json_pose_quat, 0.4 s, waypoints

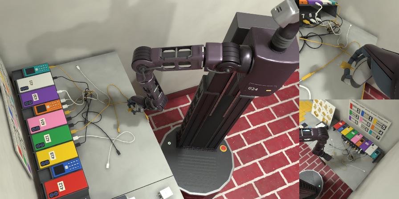R 53 -484 64, 22 -30 -93, -83 -56 -1, 6, tips 15 26 90, 15 50 92, 5 38 53, -8 36 48, -18 35 43. Base. Camera 853 -526 1450, -53 8 -84, -5 99 12
{"arm": {"position": [0.053, -0.484, 0.064], "rotation": [0.083, 0.868, -0.460, 0.168], "gripper": 0.006, "thumb": [0.015, 0.026, 0.090], "index": [0.015, 0.050, 0.092], "middle": [0.005, 0.038, 0.053], "ring": [-0.008, 0.036, 0.048], "little": [-0.018, 0.035, 0.043]}, "base": [0.000, 0.000, 0.000]}

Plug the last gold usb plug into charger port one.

{"arm": {"position": [0.044, -0.482, 0.062], "rotation": [0.124, 0.799, -0.562, 0.174], "gripper": 0.000, "thumb": [0.016, 0.030, 0.088], "index": [0.016, 0.046, 0.090], "ring": [-0.009, 0.035, 0.047], "little": [-0.017, 0.034, 0.044]}}
